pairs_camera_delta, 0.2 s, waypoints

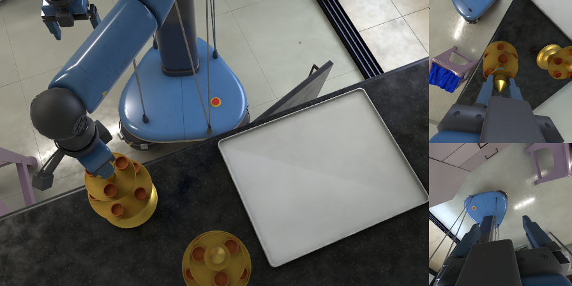R -345 -282 1043, 0 37 93, -100 7 -3, 94. L -223 41 796, 0 37 93, 71 65 -26, 32. Base. Camera 1062, 0 -37 -93

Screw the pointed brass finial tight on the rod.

R: position x=+0 y=+0 z=+0 | L: position x=+0 y=+0 z=+0 rotation rx=+0.0 ry=-2.0 rz=-5.1 | base forward=+0 left=+0 turn_left=+0.0
